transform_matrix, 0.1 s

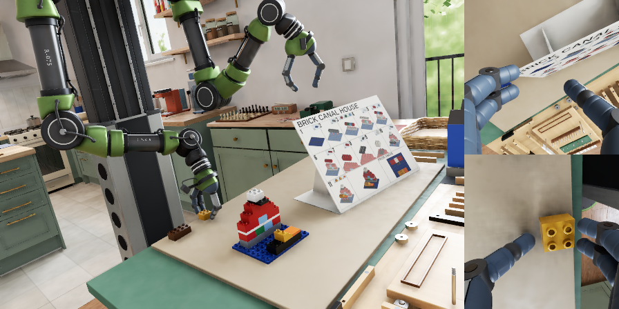R 216 34 31, -16 1 -99, -99 5 16, 43, tips 0 -15 145, 12 44 146, -12 44 147. L 439 319 376, 0 0 -100, 69 72 0, 46, tips 0 32 146, 12 -30 146, -12 -31 147. Base. Camera 1008 -573 467, -70 67 -25, 71 68 -17
right matrix: -0.056 -0.986 -0.159 0.216 -0.998 0.055 0.011 0.034 -0.002 0.159 -0.987 0.031; gripper: 0.043; thumb: 0.000 -0.015 0.145; index: 0.012 0.044 0.146; middle: -0.012 0.044 0.147
left matrix: -0.720 0.694 -0.002 0.439 0.694 0.720 0.000 0.319 0.002 -0.001 -1.000 0.376; gripper: 0.046; thumb: 0.000 0.032 0.146; index: 0.012 -0.030 0.146; middle: -0.012 -0.031 0.147
base: 0.000 0.000 0.000

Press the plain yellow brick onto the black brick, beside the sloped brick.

right matrix: -0.055 -0.985 -0.161 0.215 -0.999 0.054 0.010 0.034 -0.001 0.161 -0.987 0.029; gripper: 0.039; thumb: 0.000 -0.017 0.146; index: 0.012 0.036 0.146; middle: -0.012 0.036 0.147
left matrix: -0.720 0.694 -0.002 0.439 0.694 0.720 0.000 0.320 0.002 -0.001 -1.000 0.376
